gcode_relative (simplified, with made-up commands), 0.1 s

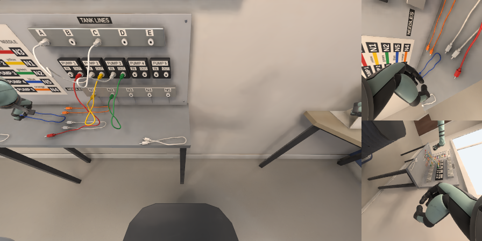R 339 -443 1152, 45 -12 -88, 26 97 0, 0, tips 15 30 91, 16 48 92, 5 36 63. L 463 645 1004, -29 53 -80, -95 -29 15, 0, tips 15 -31 91, 16 -48 92, 5 -37 63. Base. Head 0 43. Camera 136 0 1371, 65 0 -76, 0 -100 0

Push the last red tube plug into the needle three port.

T1 G91 G1 X-0.1 Y-0.3 Z-0.1 A0.0 B0.0 C0.0 S0.5
T2 G91 G1 X0.1 Y-0.6 Z-21.0
